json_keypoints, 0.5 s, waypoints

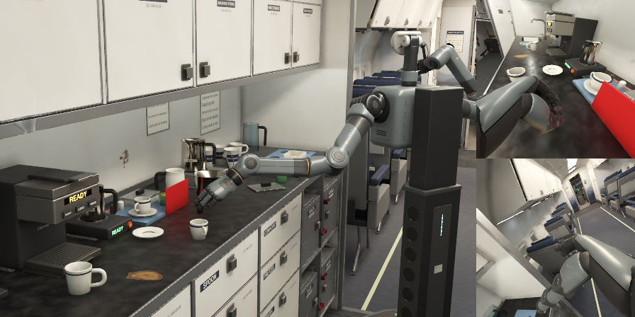R 372 -297 463, 81 43 -40, 46 -89 -2, 96, tips 17 -13 122, 29 106 123, 6 107 125, -18 107 121. L 93 948 54, 53 38 -76, 58 -82 -1, 15, tips 17 -31 123, 25 -63 124, 6 -63 124, -13 -40 61. Base. Camera -1722 1887 664, 84 -50 -21, -51 -86 0
{"right": {"points": [274.4, -348.5, 510.6, 345.1, -245.6, 464.0, 398.1, -348.7, 461.2], "thumb": [16.8, -12.7, 121.9], "index": [29.1, 106.0, 123.5], "middle": [5.6, 107.0, 124.6], "ring": [-18.0, 106.8, 121.1]}, "left": {"points": [29.9, 902.7, 145.1, 103.7, 934.0, 54.0, 83.2, 962.8, 54.2], "thumb": [16.8, -31.3, 123.4], "index": [25.0, -63.1, 124.4], "middle": [5.6, -63.2, 124.1], "ring": [-13.2, -40.2, 61.1]}, "base": [0.0, 0.0, 0.000]}

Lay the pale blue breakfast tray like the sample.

{"right": {"points": [274.0, -349.4, 510.5, 344.7, -246.4, 463.9, 397.8, -349.5, 461.1]}, "left": {"points": [71.1, 845.0, 230.6, 145.7, 869.8, 139.3, 136.8, 888.6, 139.5], "thumb": [17.7, -41.8, 120.4], "index": [24.0, -56.5, 122.5], "middle": [5.6, -58.0, 122.0], "ring": [-13.2, -41.2, 57.7]}, "base": [-0.2, 0.0, 0.000]}
